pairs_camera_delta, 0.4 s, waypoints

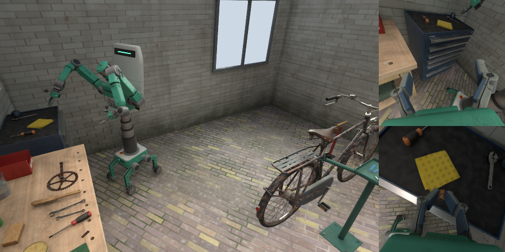R -1321 -202 2004, -41 91 1, -73 -33 60, 15. L -739 -72 1806, -91 24 35, 1 -81 58, 116. Base. Camera 1033, 0 -87 -49

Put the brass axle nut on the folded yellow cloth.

R: position x=+1 y=+0 z=-1 rotation rx=+0.1 ry=+0.0 rz=+0.0 grip=-6 | L: position x=+1 y=+1 z=-1 rotation rx=+0.0 ry=-0.1 rz=+0.1 | base forward=-4 left=-5 turn_left=-0.5
